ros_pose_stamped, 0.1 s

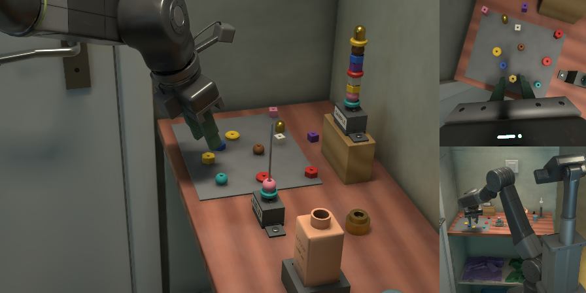R 655 205 911, 36 0 -93, 2 -100 1, 31. Camera 121 -592 1468, 49 70 -51, 82 -57 0
pose: {position: {x: 0.6552, y: 0.2050, z: 0.9111}, orientation: {x: 0.983, y: 0.011, z: 0.183, w: 0.001}}
gripper: {position: 0.0306}

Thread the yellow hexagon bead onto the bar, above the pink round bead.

pose: {position: {x: 0.6567, y: 0.2047, z: 0.9031}, orientation: {x: 0.983, y: 0.011, z: 0.183, w: 0.001}}
